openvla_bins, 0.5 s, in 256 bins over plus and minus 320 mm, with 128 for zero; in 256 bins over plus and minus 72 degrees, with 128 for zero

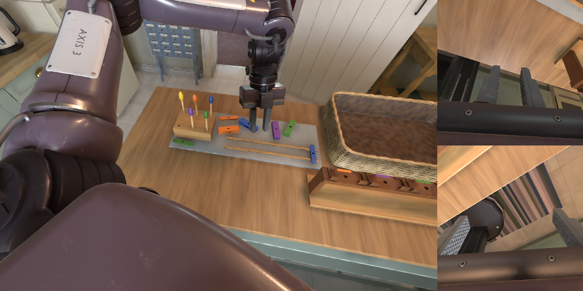R 555 161 335, 0 58 81, 80 48 -35, 110. L 118 -53 561, 5 82 56, 99 -12 8, 26. Base. Head 36 54. Camera 1543, 0 -58 -81

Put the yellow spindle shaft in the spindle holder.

128 128 128 128 128 128 255 123 124 131 129 122 119 76 128 128 128 128 128
